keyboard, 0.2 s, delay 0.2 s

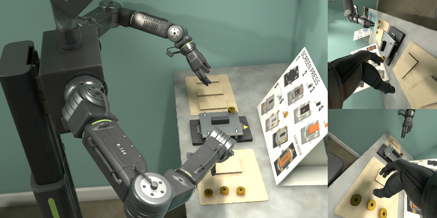R 92 911 936, 1 100 0, 3 0 100, 42, tips 12 12 105, 20 67 106, 6 66 105, -9 34 56, -18 33 50. L 106 866 1385, 57 82 6, -11 0 99, 72, tips 13 3 105, 20 -81 106, 5 -82 105, -8 -34 56, -18 -33 50. Base. Camera 992, -4 59 81, 100 7 0

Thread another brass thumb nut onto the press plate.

R> a2 f11 s8 x1 L> x1
